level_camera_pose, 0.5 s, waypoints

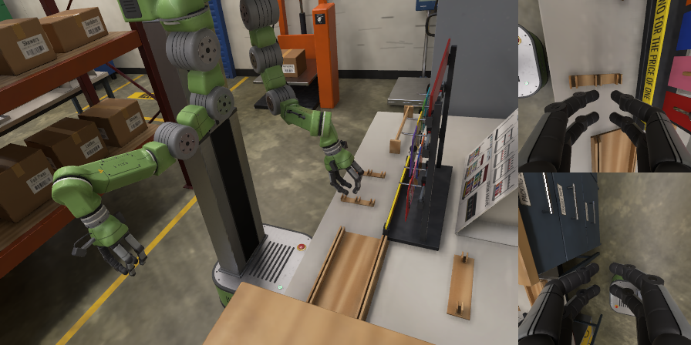R -442 661 628, 23 96 -12, -85 26 45, 14, tips 18 -15 147, 18 15 147, -18 15 146, -18 -15 146. L 179 785 978, 32 94 -15, 82 -35 -45, 16, tips 19 16 147, 18 -16 147, -18 -16 147, -18 16 147. Base. Camera 863, -10 56 82, 99 17 0
R389665407523596488415526545014t500500500i500500500m500500500r500500500 L545696494532594485582465455016t500500500i500500500m500500500r500500500 B500500500

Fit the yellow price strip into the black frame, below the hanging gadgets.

done
